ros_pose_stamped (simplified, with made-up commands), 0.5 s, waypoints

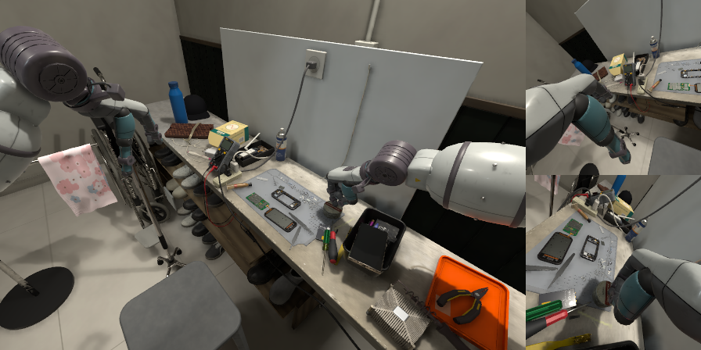R 825 -188 49, 3 -4 -100, 84 54 0, 0, tips 30 53 101, 26 59 151, 8 54 93. L 725 346 275, 0 0 -100, -100 0 0, 119, tips 22 14 152, 30 -130 154, 6 -130 154. Camera 261 7 574, 80 7 -60, 8 -100 0
right_pose: {position: {x: 0.8253, y: -0.1883, z: 0.0486}, orientation: {x: 0.481, y: 0.877, z: -0.011, w: 0.022}}
right_gripper: {position: 0.0000}
right_thumb: {thumb_x: 0.0304, thumb_y: 0.0533, thumb_z: 0.1015}
right_index: {index_x: 0.0262, index_y: 0.0592, index_z: 0.1513}
right_middle: {middle_x: 0.0082, middle_y: 0.0545, middle_z: 0.0931}
left_pose: {position: {x: 0.7255, y: 0.3464, z: 0.2751}, orientation: {x: -0.707, y: 0.707, z: 0.000, w: 0.000}}
left_gripper: {position: 0.1190}
left_thumb: {thumb_x: 0.0215, thumb_y: 0.0135, thumb_z: 0.1519}
left_index: {index_x: 0.0299, index_y: -0.1296, index_z: 0.1536}
left_middle: {middle_x: 0.0058, middle_y: -0.1301, middle_z: 0.1545}

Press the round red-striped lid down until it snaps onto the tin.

right_pose: {position: {x: 0.8257, y: -0.1886, z: 0.0306}, orientation: {x: 0.481, y: 0.877, z: -0.013, w: 0.021}}
right_thumb: {thumb_x: 0.0299, thumb_y: 0.0544, thumb_z: 0.0998}
right_index: {index_x: 0.0252, index_y: 0.0602, index_z: 0.1527}
right_middle: {middle_x: 0.0082, middle_y: 0.0543, middle_z: 0.0934}
left_pose: {position: {x: 0.7260, y: 0.3463, z: 0.2746}, orientation: {x: -0.707, y: 0.707, z: 0.000, w: 0.000}}
